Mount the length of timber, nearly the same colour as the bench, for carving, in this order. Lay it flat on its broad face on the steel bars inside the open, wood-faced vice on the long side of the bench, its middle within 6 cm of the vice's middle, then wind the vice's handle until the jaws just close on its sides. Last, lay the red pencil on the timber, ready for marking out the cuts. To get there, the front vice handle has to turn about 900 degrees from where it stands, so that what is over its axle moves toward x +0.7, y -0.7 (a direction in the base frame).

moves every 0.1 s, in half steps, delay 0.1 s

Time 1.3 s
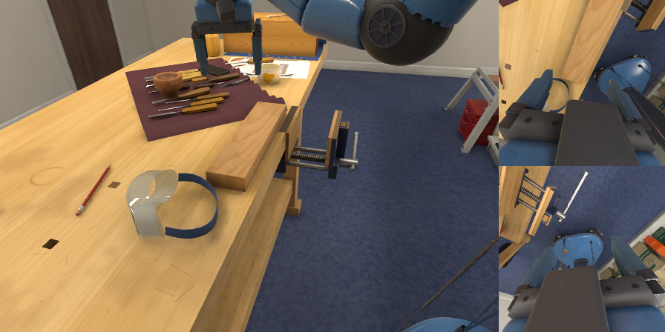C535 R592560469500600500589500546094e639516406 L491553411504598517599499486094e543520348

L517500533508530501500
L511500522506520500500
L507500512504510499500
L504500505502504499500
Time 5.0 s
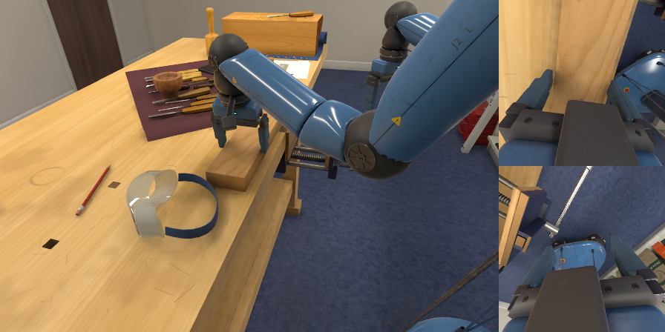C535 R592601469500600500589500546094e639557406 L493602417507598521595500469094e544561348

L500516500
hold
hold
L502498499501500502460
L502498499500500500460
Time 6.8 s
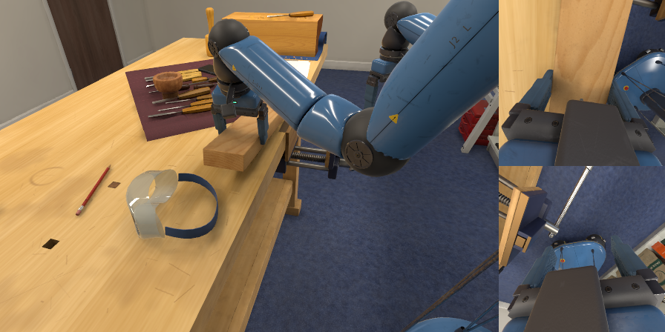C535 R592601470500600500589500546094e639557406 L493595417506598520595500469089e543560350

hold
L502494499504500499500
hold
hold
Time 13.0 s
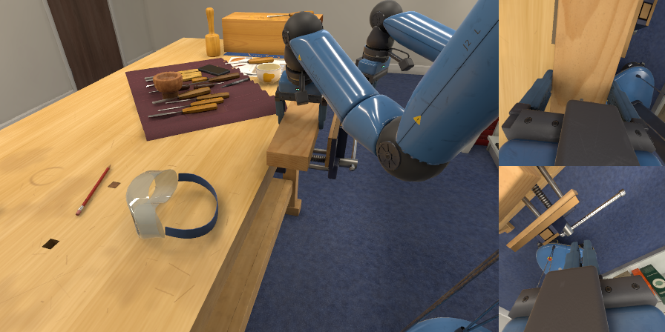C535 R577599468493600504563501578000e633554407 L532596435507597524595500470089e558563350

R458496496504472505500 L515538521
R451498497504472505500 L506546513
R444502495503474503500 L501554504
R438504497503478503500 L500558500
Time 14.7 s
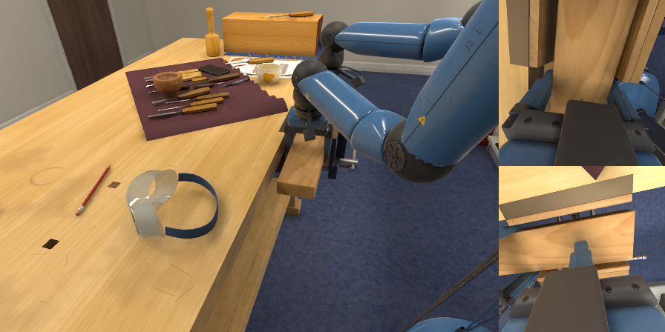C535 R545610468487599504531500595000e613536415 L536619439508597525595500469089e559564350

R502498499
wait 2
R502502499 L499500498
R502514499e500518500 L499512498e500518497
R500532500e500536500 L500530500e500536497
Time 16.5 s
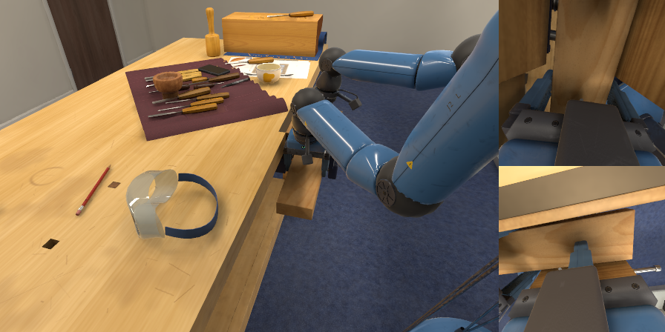C535 R545626468487599504531500595000e613552415 L536635439508596525595500469089e559580349

R502518499
R502514499
R502512499
R502510499 L500498500500500500510
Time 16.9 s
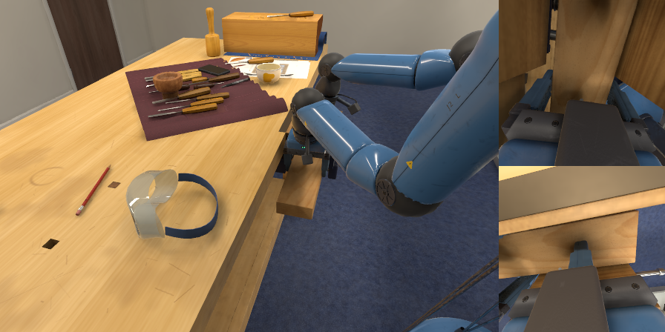C535 R545629468487599504531500595000e612551416 L536635439508597525595500469089e559580350

hold
R502510499
hold
L499504498
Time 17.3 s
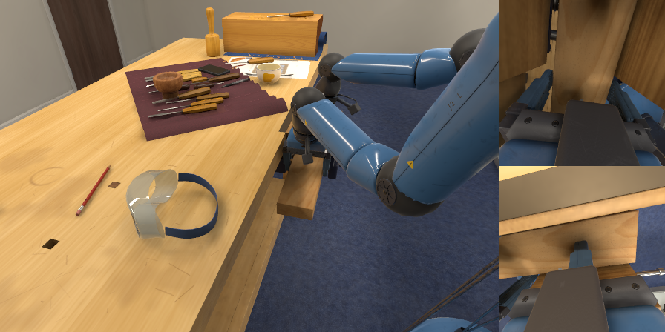C535 R545629468487599505531500595000e612551416 L536634439508596525595500469094e559580350

L496504485
L489502468
L482502450
L479504437
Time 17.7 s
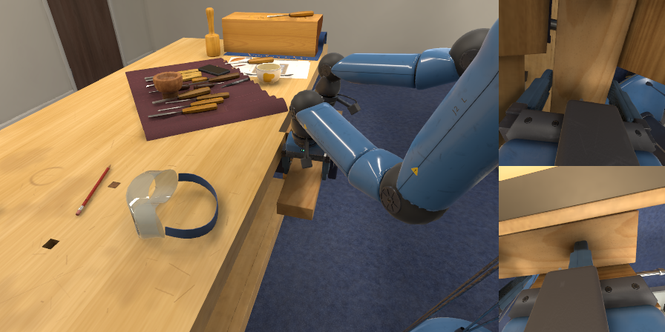C535 R545629468487599504531500595000e612551416 L534635432508596525595500469094e560581344

L481506443
L485504460
L492502481
hold
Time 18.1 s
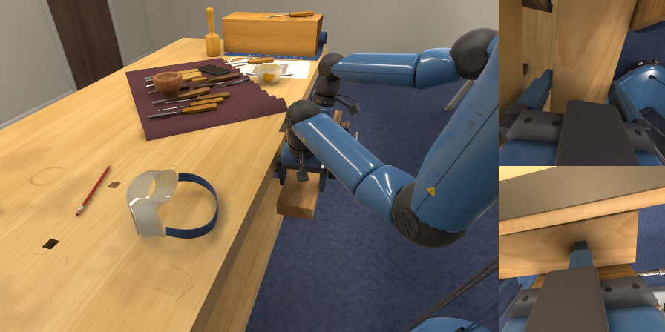C535 R545629468487599505531500595000e612551416 L531635423508596525595500469094e562583337

hold
L501502502500500500460
L500500500500500500460
L498500501500500500460
hold
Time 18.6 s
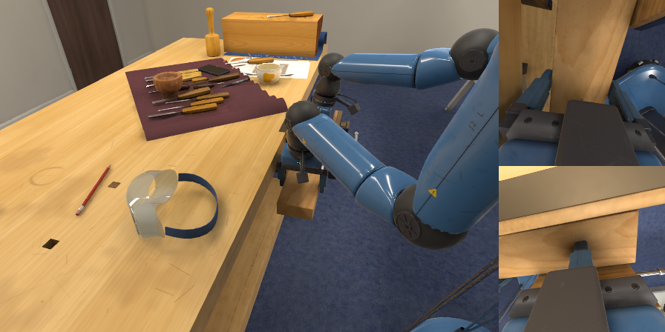C535 R545629468487599504531500595000e612551416 L531635422508596525595500469094e562583337

hold
hold
hold
L500502500500500500460
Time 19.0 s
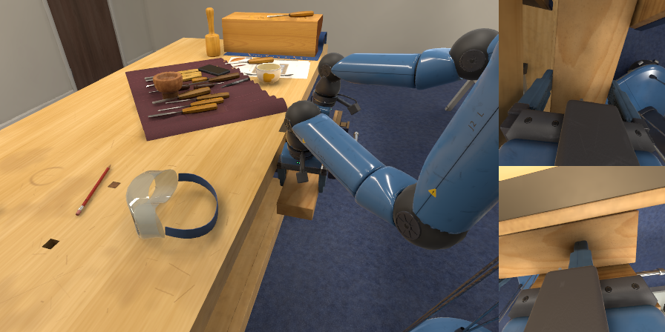C535 R545629468487599504531500595000e612551416 L531635423508596525595500469089e562583337

L501500502500500500490
L501500502500500500490
L498502501500500500490
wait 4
R504494499
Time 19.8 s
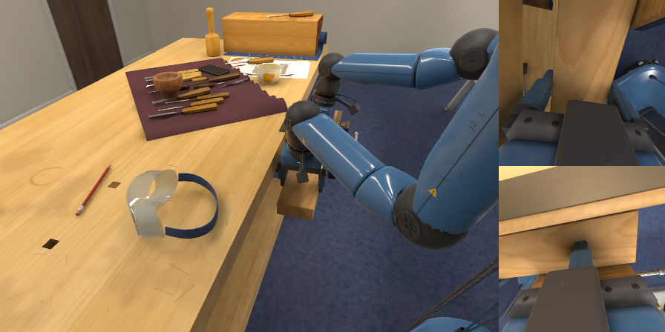C535 R545629468487599505531500595000e612551416 L531635423508596525595500469089e562583337

R507474499498500501500
R509448498495508507500 L501498502
R512432495492516515500
R515430496488522520500 L504498507
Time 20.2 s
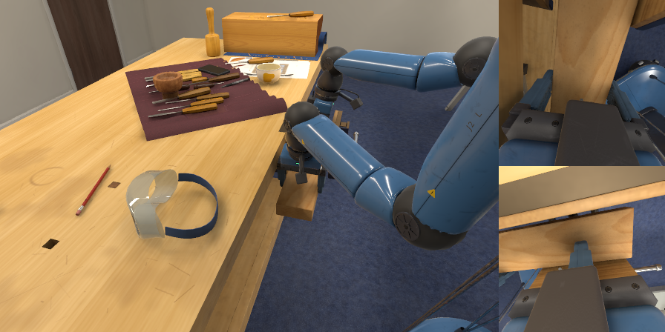C535 R546621468483599503535503594000e617557413 L530636423508596525595500469089e562583337

R513434497487524522500 L506498516
R514442498485526520500 L509498526
R519452497484526521500 L511498535
R527464495485526523500 L514498538
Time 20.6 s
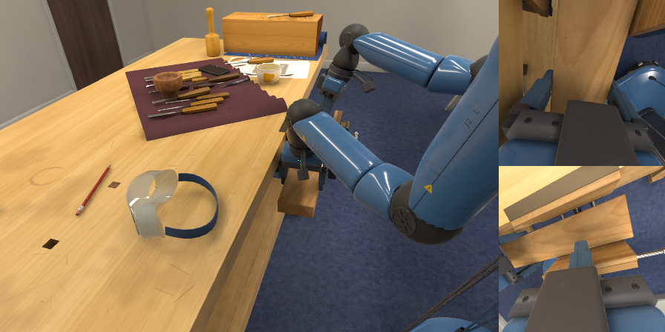C535 R549607467468595498550519585000e625563412 L532635427508596525595500469089e561582341

R533474493485524523500 L514498538
R540486492485524523500 L514498538
R546494493485526523500 L512498537
R548500491485526523500 L512498529
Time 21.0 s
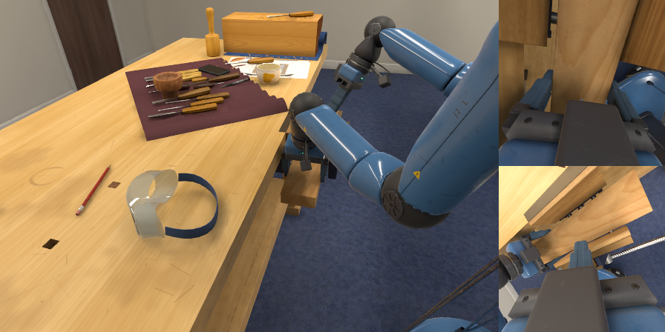C535 R557602466452587495560537571000e636571408 L534635435508597525595500469089e560580347

R548500491487526522500 L507498520
R546500493487526522500 L503500510
R546500493485524523500
R546502493485524523500
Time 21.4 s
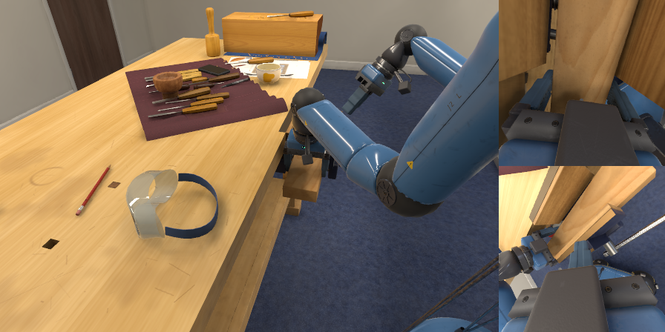C535 R568602464437578497565554554000e648578400 L536635439508597525595500469089e559580349

R545506494487526522500
R540512495487526522500
R536518496485524523500
R531524497485524523500
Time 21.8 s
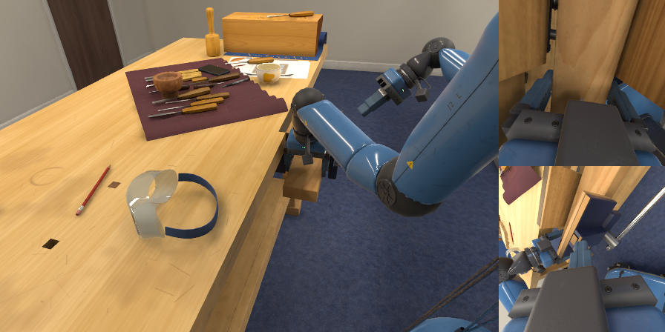C535 R577604463425566503563570534000e657582390 L536635439508597525595500469089e559580349

R530530498487526522500
R526538499487526522500
R520544499487526522500
R518548500487526522500
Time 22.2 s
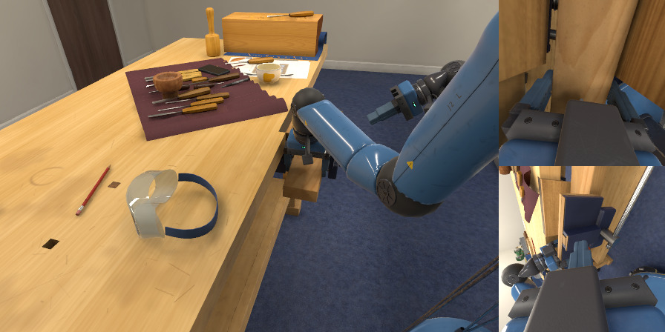C535 R583611463416553512555582515000e662584380 L536635439508597525595500469089e559580349

R517550501487526522500
R517548501487524522500
R517546501487522522500
R513538500490518516500
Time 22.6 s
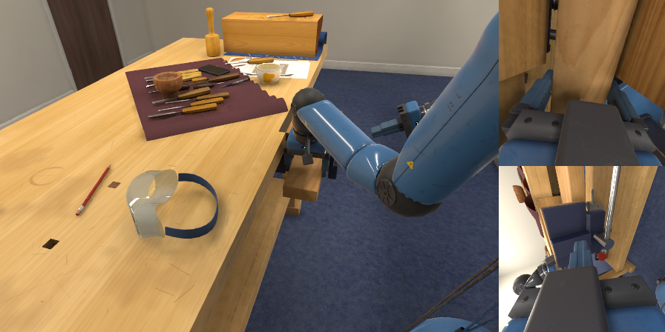C535 R587622463412541523541591496000e665585374 L536635439508597525595500469089e559580349

R508524501492514509500
R506512500
hold
R500500500
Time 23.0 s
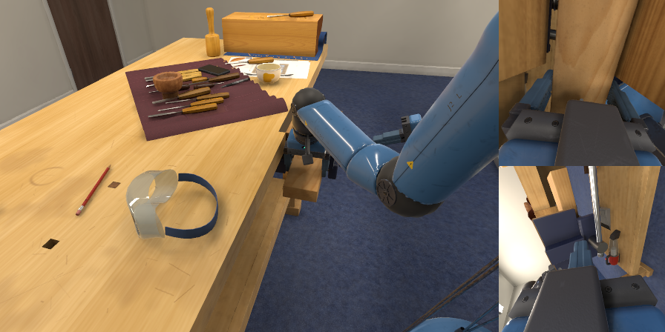C535 R589627463411537528535593488000e665585373 L536635439508597525595500469089e559580349

hold
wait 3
R498500501
hold
hold
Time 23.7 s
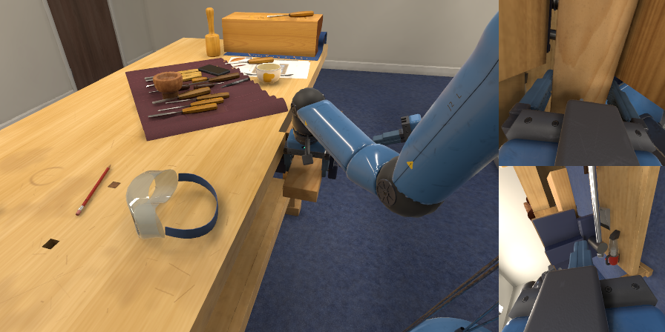C535 R588627463411537528535593489000e665585373 L536635439508597525595500469089e559580349

hold
L501500502500500500510
hold
hold
hold
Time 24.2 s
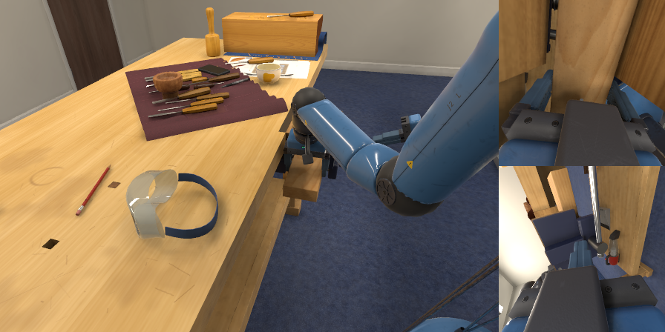C535 R588627463411537528535593489000e665585373 L536635439508597524595500469090e559580350

hold
hold
L499490498
L499472498
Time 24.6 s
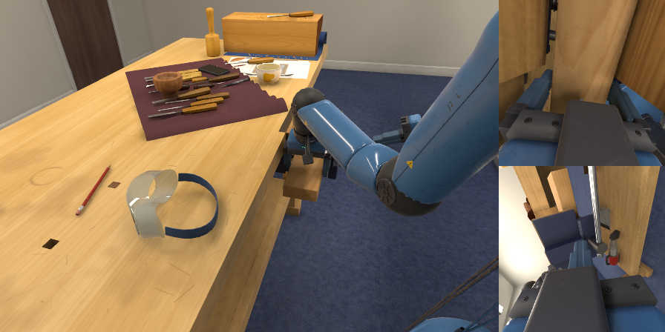C535 R589627463411537528535593489000e665585373 L536634439508597525595500469094e559580350

R491504502 L500448500
R477510506 L500422500
R461516512 L500408500
R449520517 L500404500
